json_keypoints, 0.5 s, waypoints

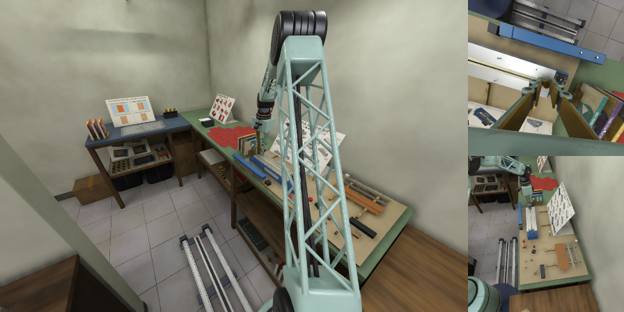R 744 -484 107, 0 -1 -100, 99 17 0, 22. Base. Camera 56 163 648, 72 -45 -53, -53 -85 0
{"arm": {"points": [744.5, -483.1, 226.9, 723.6, -487.4, 106.9, 765.2, -480.3, 106.8]}, "base": [0.0, 0.0, 0.000]}

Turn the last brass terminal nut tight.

{"arm": {"points": [748.4, -469.9, 225.9, 727.3, -473.4, 106.0, 768.7, -466.4, 105.8]}, "base": [-0.2, 0.2, -0.002]}
